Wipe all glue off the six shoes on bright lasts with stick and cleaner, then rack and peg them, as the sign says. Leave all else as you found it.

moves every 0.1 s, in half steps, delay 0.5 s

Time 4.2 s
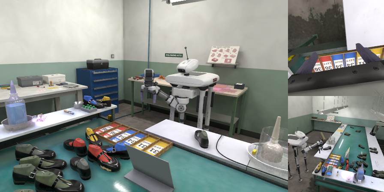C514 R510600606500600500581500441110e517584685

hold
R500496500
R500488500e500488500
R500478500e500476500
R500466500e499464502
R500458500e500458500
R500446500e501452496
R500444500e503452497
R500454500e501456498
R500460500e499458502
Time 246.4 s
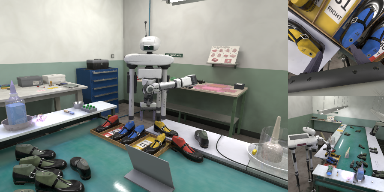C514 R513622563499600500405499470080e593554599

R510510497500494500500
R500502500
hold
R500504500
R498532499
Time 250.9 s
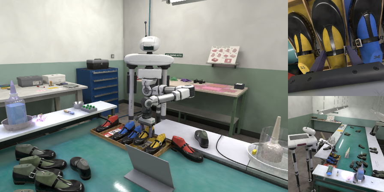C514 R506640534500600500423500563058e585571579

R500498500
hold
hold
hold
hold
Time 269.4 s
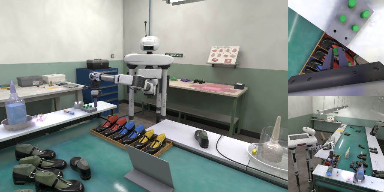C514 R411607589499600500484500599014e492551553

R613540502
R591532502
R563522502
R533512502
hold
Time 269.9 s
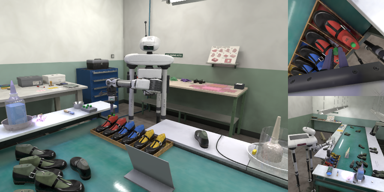C514 R443618589499600500484500599014e521556548

hold
hold
hold
R499506497
R500512496e501516496
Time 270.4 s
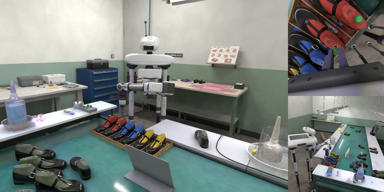C514 R460624590500600500484500599014e542560552

R501520496e503516497
R501522498e499514497
R501524503
R501526503
R502518501
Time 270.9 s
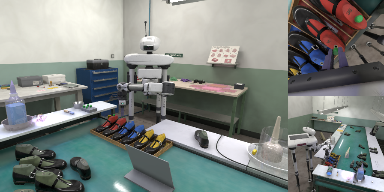C514 R460625589500600500484500599014e542560552

hold
R500500500
hold
R500500500500500500516
hold
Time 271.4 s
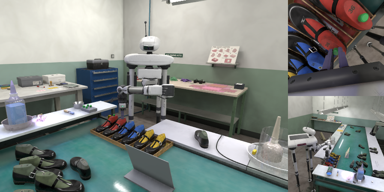C514 R460631589500600500484500599014e542564551

hold
hold
hold
hold
R498498499
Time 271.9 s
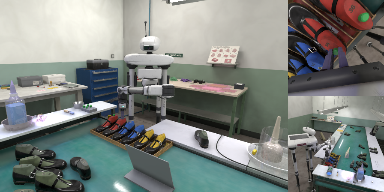C514 R460631589500600500484500599014e542564551

R498484499
R496468500
R477454504
R447448510
R413450516
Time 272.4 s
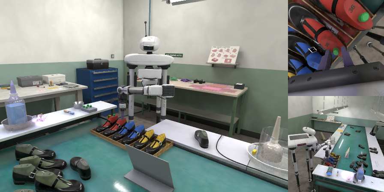C514 R460631589500600500484500599030e542564551

R387454522
R374460523
R369464524
R369464524
R369464524
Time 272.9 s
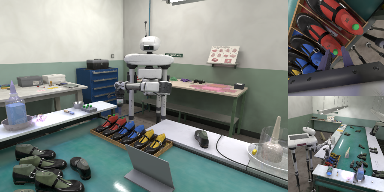C514 R453621591500600500484500599030e536560550

R371466524
R376468522e387500534
R399474518e411502533
R427482511
R462490505
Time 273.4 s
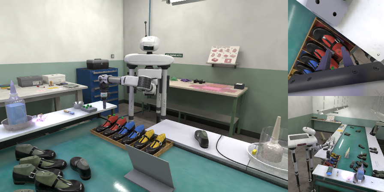C514 R421611597500600500484500599030e502552551

hold
hold
hold
hold
hold
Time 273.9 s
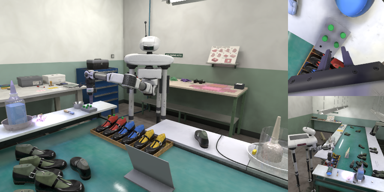C514 R395604603500600500484500599030e476550559

R498518499
R497534501
R499540502
R502532501500500500470
R501522498
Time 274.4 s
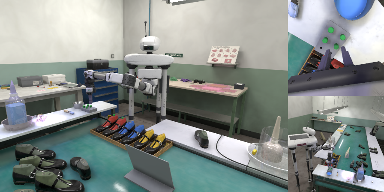C514 R395604603500600500484500599030e475550560

R500512500
R499504502
hold
hold
hold
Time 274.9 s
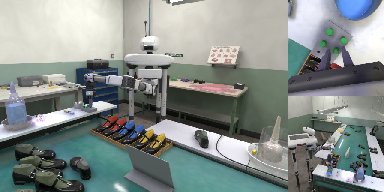C514 R395611603500600500484500599030e474553559

hold
hold
R500476500
R505454498
R534454496
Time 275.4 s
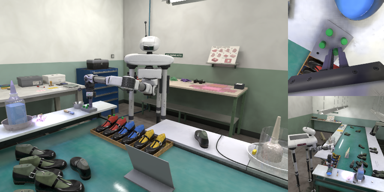C514 R395612603500600500484500599014e474554559

R569472494
R600494489
R616512488
R623524486
R623528484
